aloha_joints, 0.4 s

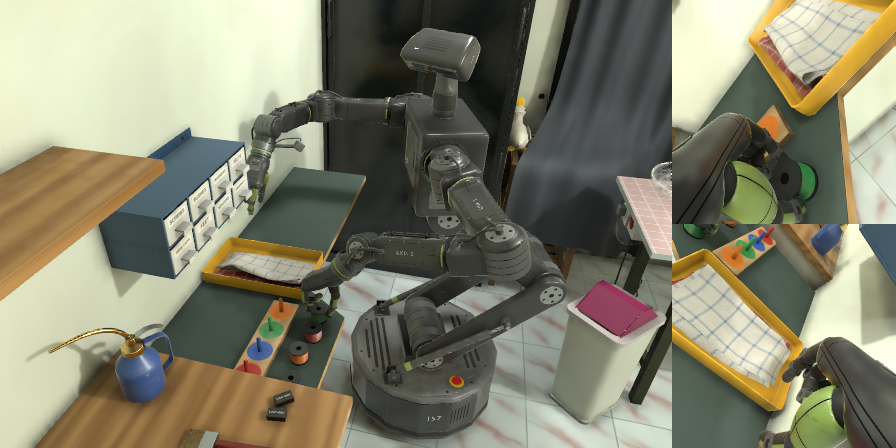R joints 89 19 -83 82 88 -59 -13, 540 42 852, 13 -4 -99, 29 96 0, 36, tips 15 12 124, 15 82 125, 6 44 74, -10 40 66, -21 39 60. L joints 75 98 -94 130 58 -41 20, 365 376 749, 7 15 -99, -92 39 0, 22, tips 15 -21 125, 15 -73 126, 6 -44 74, -10 -40 66, -22 -39 60. Torso joints 262. Base. Camera 352 1298 1574, -3 -85 -53, -100 3 0
[1.308, 1.718, -1.632, 2.273, 1.006, -0.711, 0.341, 0.23, 0.015, -0.021, 0.125, 0.015, -0.073, 0.126, 0.006, -0.044, 0.074, -0.010, -0.040, 0.066, -0.022, -0.039, 0.060, 1.545, 0.339, -1.443, 1.438, 1.529, -1.021, -0.222, 0.38, 0.015, 0.012, 0.124, 0.015, 0.082, 0.125, 0.006, 0.044, 0.074, -0.010, 0.040, 0.066, -0.021, 0.039, 0.060, 0.262, 0.000, 0.000, 0.000]

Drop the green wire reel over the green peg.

[1.326, 1.735, -1.588, 2.288, 1.071, -0.752, 0.304, 0.07, 0.016, -0.036, 0.121, 0.017, -0.055, 0.122, 0.006, -0.044, 0.069, -0.010, -0.040, 0.060, -0.020, -0.039, 0.056, 1.545, 0.340, -1.443, 1.439, 1.528, -1.021, -0.222, 0.38, 0.015, 0.012, 0.124, 0.015, 0.082, 0.125, 0.006, 0.044, 0.074, -0.010, 0.040, 0.065, -0.021, 0.039, 0.059, 0.262, 0.000, 0.000, 0.000]
